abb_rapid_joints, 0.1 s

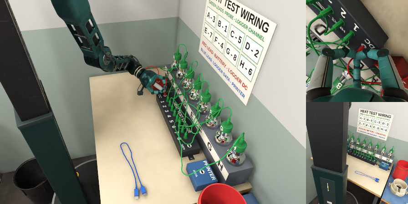R joints -34 12 51 -70 -95 -15, 476 18 72, 64 -43 -64, 25 90 -35, 0, tips 0 -10 137, 4 3 134, -9 5 138. Torso joints 815. Base. Camera -55 -745 797, 39 65 -65, 86 -51 1
MoveAbsJ [-34.1,11.9,51.4,-69.9,-95.4,-15.5], vmax, fine, tool0;
g_MoveTo 0.2;
Set_thumb [0.0,-9.7,137.5];
Set_index [4.5,2.6,134.1];
Set_middle [-8.9,5.1,138.1];
Set_torso [815.4];
Set_base [0.0,0.0,0.0];

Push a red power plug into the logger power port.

MoveAbsJ [-33.3,13.0,48.3,-68.4,-93.3,-14.7], vmax, fine, tool0;
g_MoveTo 17.9;
Set_thumb [0.0,12.2,118.5];
Set_index [-16.5,-9.4,111.2];
Set_middle [18.1,-10.9,108.1];
